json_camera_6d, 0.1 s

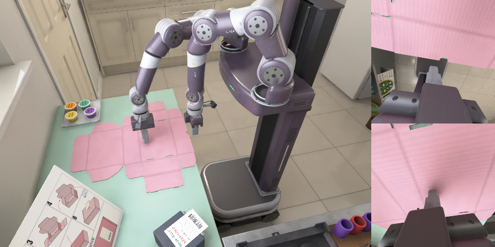R -180 74 1127, 6 83 55, 97 -17 15, 0. L 43 39 1143, 3 73 68, -21 -67 72, 0. Base. Camera 833, -3 -73 -68
{"right": {"position": [-0.180, 0.074, 1.127], "rotation": [-0.217, -0.525, 0.823, 0.974, -0.169, 0.149], "gripper": 0.000}, "left": {"position": [0.043, 0.039, 1.143], "rotation": [-0.977, 0.163, -0.137, -0.212, -0.666, 0.716], "gripper": 0.000}, "base": [0.000, 0.000, 0.000]}

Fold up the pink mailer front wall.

{"right": {"position": [-0.173, 0.075, 1.130], "rotation": [-0.214, -0.524, 0.824, 0.974, -0.176, 0.142], "gripper": 0.000}, "left": {"position": [0.043, 0.039, 1.142], "rotation": [-0.977, 0.163, -0.137, -0.212, -0.666, 0.715], "gripper": 0.000}, "base": [0.000, 0.000, 0.000]}
